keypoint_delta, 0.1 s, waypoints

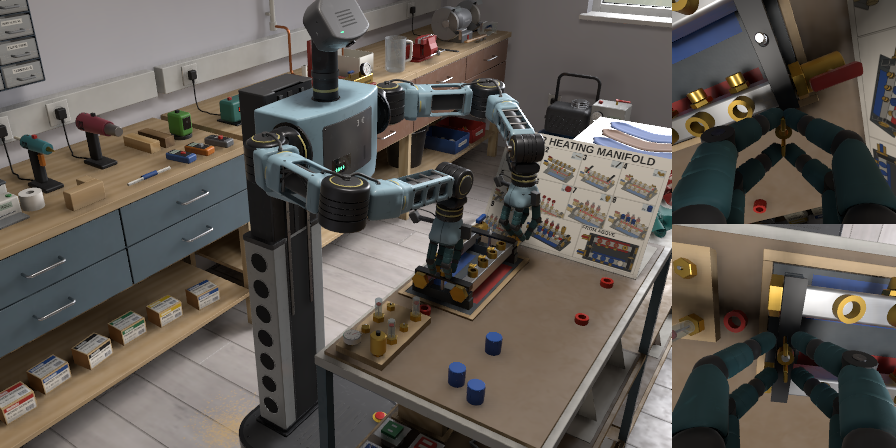R 228 792 1305, -3 100 1, 49 1 87, 12, tips 19 -14 131, 19 14 131, -19 14 131, -19 -14 131. L 435 782 1450, 2 100 -2, 85 -1 52, 0, tips 19 6 130, 19 -7 131, -19 -7 130, -19 6 130. Base. Camera 889, -1 46 89, 100 2 0

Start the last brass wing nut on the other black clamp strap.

R500501501498500495503500503t500500500i500500500m500500500r500500500 L453489544491500507505499494t500475483i500537470m500537470r500463470 B500500499
